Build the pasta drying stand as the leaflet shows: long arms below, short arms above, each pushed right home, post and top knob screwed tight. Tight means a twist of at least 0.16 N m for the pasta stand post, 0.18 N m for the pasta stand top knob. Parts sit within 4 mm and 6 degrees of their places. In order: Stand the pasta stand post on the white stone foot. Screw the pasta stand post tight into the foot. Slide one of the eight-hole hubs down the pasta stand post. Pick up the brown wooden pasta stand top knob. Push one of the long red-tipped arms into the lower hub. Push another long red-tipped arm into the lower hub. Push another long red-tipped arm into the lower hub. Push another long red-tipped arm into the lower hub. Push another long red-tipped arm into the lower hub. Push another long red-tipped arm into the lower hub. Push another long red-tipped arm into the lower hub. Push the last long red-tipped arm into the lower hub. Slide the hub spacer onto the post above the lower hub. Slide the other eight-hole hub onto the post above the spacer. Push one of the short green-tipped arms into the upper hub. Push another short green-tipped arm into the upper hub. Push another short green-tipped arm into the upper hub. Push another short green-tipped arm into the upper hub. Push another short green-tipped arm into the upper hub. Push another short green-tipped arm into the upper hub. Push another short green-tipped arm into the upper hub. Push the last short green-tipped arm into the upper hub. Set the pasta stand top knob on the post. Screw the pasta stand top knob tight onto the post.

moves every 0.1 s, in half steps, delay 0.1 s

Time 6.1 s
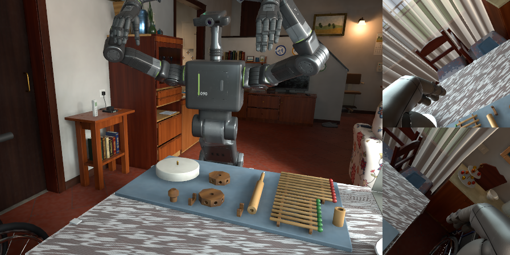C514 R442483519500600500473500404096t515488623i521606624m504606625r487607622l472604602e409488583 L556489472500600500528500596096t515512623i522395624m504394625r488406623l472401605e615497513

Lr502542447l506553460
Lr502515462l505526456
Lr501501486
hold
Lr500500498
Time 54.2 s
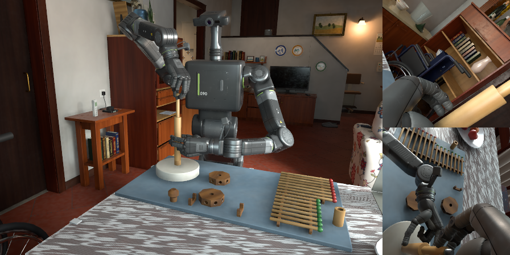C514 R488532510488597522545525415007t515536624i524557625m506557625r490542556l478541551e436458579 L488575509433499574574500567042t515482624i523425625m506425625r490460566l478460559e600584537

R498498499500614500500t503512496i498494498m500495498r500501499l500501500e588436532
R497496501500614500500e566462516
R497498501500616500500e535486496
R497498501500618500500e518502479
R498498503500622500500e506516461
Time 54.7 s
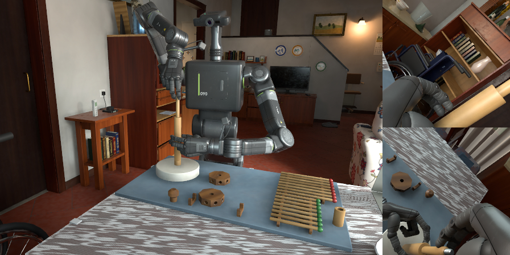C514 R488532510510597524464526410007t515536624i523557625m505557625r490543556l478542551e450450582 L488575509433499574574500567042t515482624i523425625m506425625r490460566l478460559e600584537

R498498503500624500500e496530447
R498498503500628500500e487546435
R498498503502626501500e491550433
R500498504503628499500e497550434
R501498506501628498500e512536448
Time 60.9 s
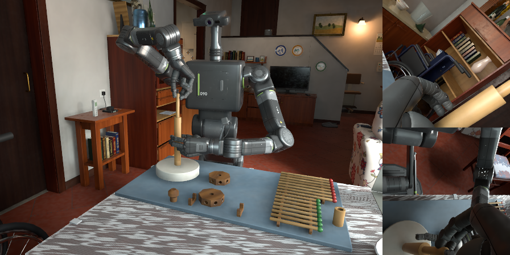C514 R488533510474596492593527527007t515535624i524556625m506558625r490540560l479540554e430476564 L488575509433499574574500567042t515482624i523425625m506425625r490460566l478460559e600584537

R499498497498626499500t502511496m500494497l500501498
R499498497498626499500t503512496r500501498e515434559
R499498497498624499500l500501499
R499498497498624499500i499494498r499501499l500501499e564414555
R498498499500620500500
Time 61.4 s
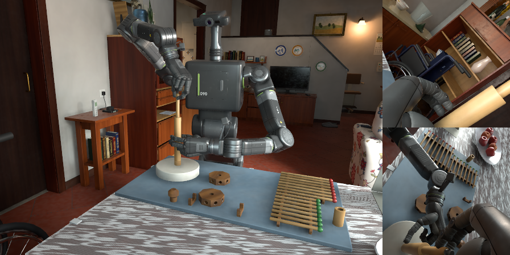C514 R488533509481597518569526433007t515535623i524557625m506557625r490541557l478541552e436460578 L488575509433499574574500567042t515482624i523425625m506425625r490460566l478460559e600584537

R497496501500614500500e582434538
R497498501500612500500e558460520
R497498501500614500500e538480503
R496498502500616500500e523496486
R496498502500622500500e511510471
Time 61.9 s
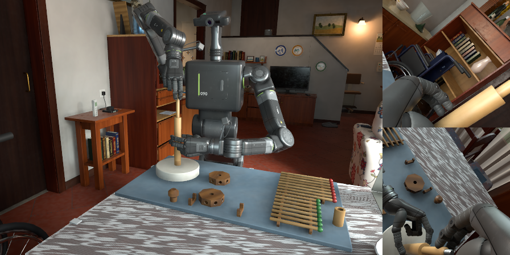C514 R488533510504597525484526405007t515535623i524556625m506557625r490542557l478542551e449450582 L488575509433499574574500567042t515482624i523425625m506425625r490460566l478460559e600584537

R498498503500624500500e499524457
R498498503500626500500e490538441
R500498504500626500500e493544436
R500498504500626500500e499544438
R501498506501624498500e502544442
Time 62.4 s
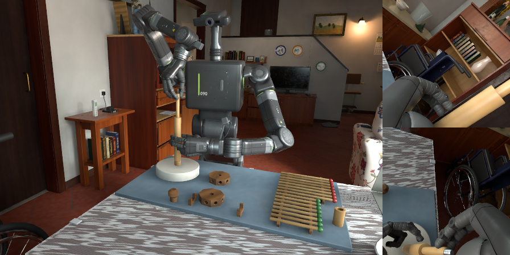C514 R488533510525597505406525475007t515535623i524556625m506557625r490542557l478542551e448458570 L488575509433499574574500567042t515482624i523425625m506425625r490460566l478460559e600584537

R501498506501624498500
R501498506501602498500
R502498504503556499500
R501498503t506512497i499496499m500492497r500501499
R501498503501504498500t506510497i499497499
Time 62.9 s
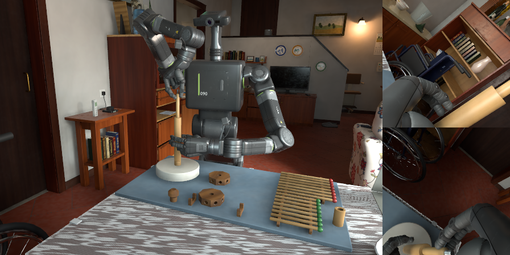C514 R488533510523597489411525538007t513535623i524555625m506559625r490542556l478542551e452461564 L489575509433499574574500567042t515482624i523425625m506425625r490460566l478460559e600584537

Rt506511497
Rt505512496i499496498m499491496
Rt503509497i499497499m499493497 Lt500497500i500502500m500503500
Rt501503499i500499500m500498499 L502498501t500495500i500504500m500505500
Rt500499500i500501500m501501500 Lt500495500
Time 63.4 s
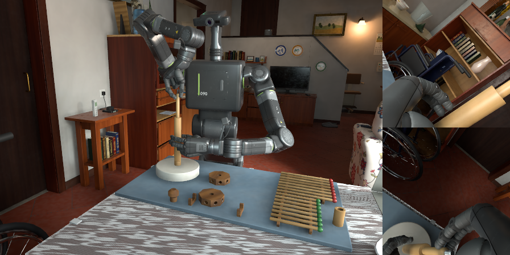C514 R488533510523597489411526539008t514535624i524556625m506559625r490543556l478542551e452461564 L488575509433499574574500567038t515480624i523427625m506428625r490460566l478460559e600584537

Rt500499500i500501500m501502500 Lt500495500i500504500m500505500
Rt500498500i500502500m500502500 Lt500496500i500504500m500505500
Rt500497500i500503500m500503500 Lt500496500i500504500m500505500
R501494503t500494500i500508500m500506500r500499501l500499501 Lt500496500i500504500m500505500
R500480504i500510500r500499502 Lt500495500i500504500m501500500
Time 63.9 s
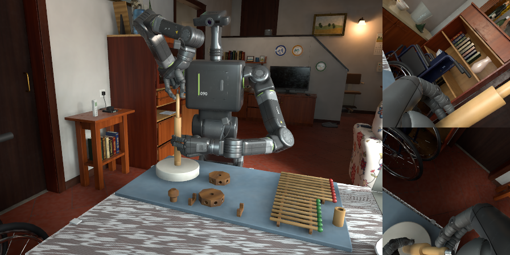C514 R488532510523597489411526539019t514529624i524562625m507565625r490542556l478541551e452461564 L489575509433499574574500567026t515474625i523433625m506434626r490460566l478460559e600584537

R499464502i500507500r500498506l501498505 Lt500501500i500504501m500499500
R499454502m499501500r500499504l501499504 Lt500493498i500502499m500504498
R501454503i499500500l501498504 Lt501481494i499508497m499511496r500500497l501500498
R500468504t501499501r500498503l500499504 Lt503469489i498513495m499516494
Rr500498503l500500504 L500498500500502500500t503468487i498515495m499516493r500500497l501500497
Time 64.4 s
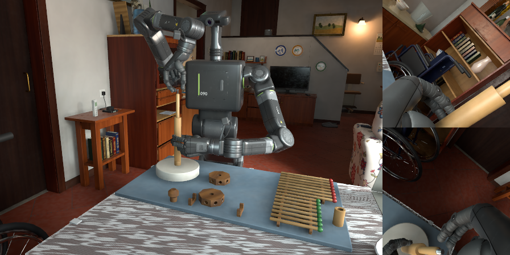C514 R488524510523597489411526539025t514527624i524567625m506567625r490540562l479539557e452459566 L489575509433499574574500567023t515472624i523434625m506434625r490460564l479460558e600584537

Rr500499503 L498498499500514500500i498515495r500500497
L495498497500528500500m499516493l500500498
Rr500501501 L493498496500536500500r500500497l500500498
Rr500501501 L493498496500538500500m499516494r500500497l500499498
Rr500501501 L494498498500540500500
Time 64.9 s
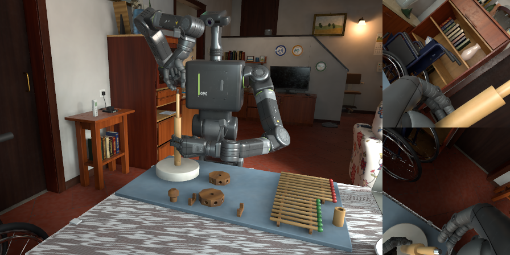C514 R488523510523597489411526539025t515527625i523567625m506567625r490540565l478539560e452459566 L488575508450499587587500550022t515472624i523435625m506435625r490460560l479460554e591581531

L494498498498540499500r500499497l500499498
L494498498498540499500
L493498500498540499500
L494498501500540500500m500514495r499499499l500499498
L494498501500538500500
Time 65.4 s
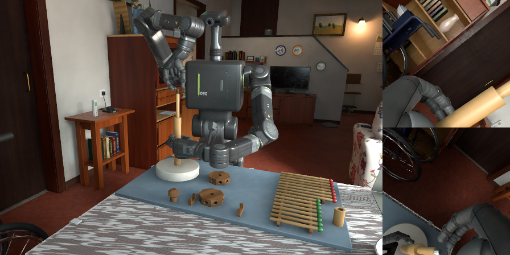C514 R488524510523597489411526539025t515527625i523567625m506567625r490540566l478539560e452459566 L488575508481499598598500519022t515472624i523436624m506436624r490459557l478459552e573571522

L497498501500524500500
L501496503498512499500t503467487r500499499
hold
hold
hold
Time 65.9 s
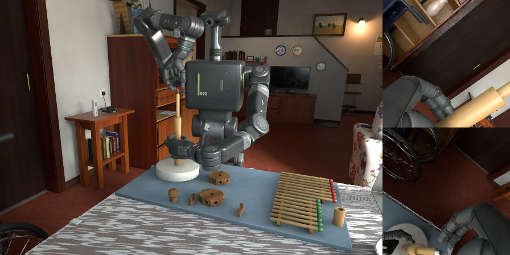C514 R487524510524597489411526539025t515527625i523567625m506567625r490540566l478539560e452459566 L488575508491500600600500509022t515472624i523435625m506435625r490458556l478458551e566566520

Lt501483495i499507498m499508497
Lt500500499i500501500m500501500
Lt500501500i500499500m500499500
L501498506t500501500i500498500m500499500
Lt500501500i500498500m500498500
Lt500502500i500498500m500498500
Lt500509500i500491500m500492500r500500503l500501503
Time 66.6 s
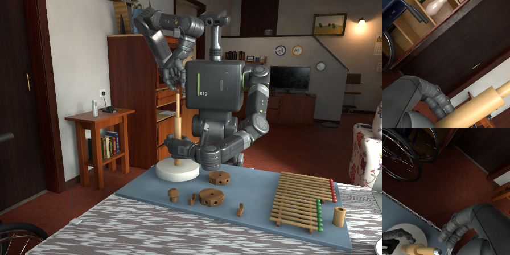C514 R488523510524597489411526539025t515527625i523567625m506567625r490540566l478539560e452459566 L488575508492500600600500508028t515475624i523432625m506432625r490458556l478458551e566566520

Lt500507500r500501504
Lt500504500i500494500m500495500r500503504l501502506
Li500500501m500499500r500501505l500501503
Ll500500503
Lr500500504l500500502
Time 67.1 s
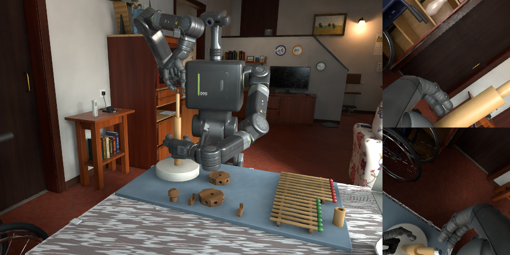C514 R487524510524597489411526539025t515527625i523567625m506567625r490540566l478539560e452459566 L488575508492500600600500508041t515481624i523425626m506425625r490459563l478460556e566566520

L502498501500490500500r500500502
L506498502500474500500r500500502
L510500504500458500500l500500501e597556526
R503498502 L511498505500452500500r500500501
L511498505502452501500
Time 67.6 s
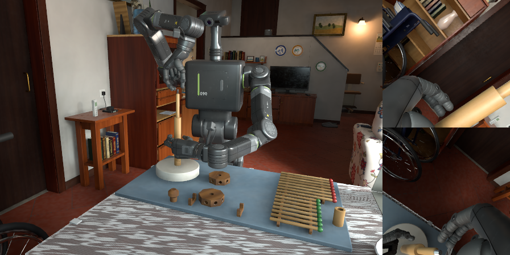C514 R488523510524597489411526539025t515527625i523567625m506567625r490540566l478539560e452459566 L488575508469500595595499531041t515481624i523426626m506425625r490459565l478460559e581574524

L508498505502452501500l501501501
L507498507500452500500
L507498507500452500500
L507498507500462500500
L504498505502478501500
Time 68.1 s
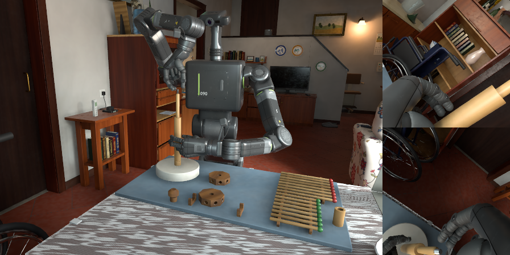C514 R488524510524597489411526539025t515527625i523567625m506567625r490540566l478539560e452459566 L489575509436500577577500564041t515481624i523426626m506425625r490460566l479461560e599584536

hold
L498498499
hold
Lt500497500i500504500m500503500
Lt500495500i500506500m500505500
